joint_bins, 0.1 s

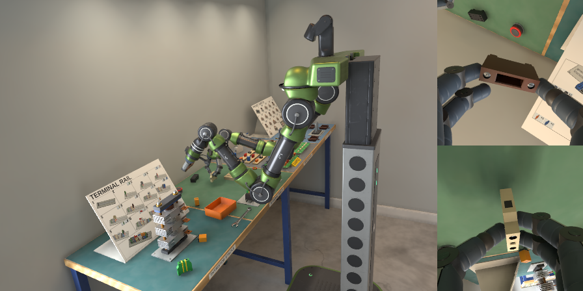R joints -11 29 81 19 -72 -159, 660 1 68, -14 50 -85, -99 -6 13, 6, tips 0 -11 143, 12 12 146, -12 12 145. L joints 12 19 126 -8 -108 -88, 611 273 242, 65 -40 -64, 9 88 -46, 49, tips 0 34 146, 12 -36 147, -12 -28 146. Torso joints 577. Base. Camera -293 1404 779, 51 -80 -31, -86 -51 -10

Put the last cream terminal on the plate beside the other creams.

128 128 128 128 128 128 0 128 128 128 128 128 128 128 128 128 123 124 132 122 128 107 66 128 128 128 128 127 129 128 128 128 128 128 128 128
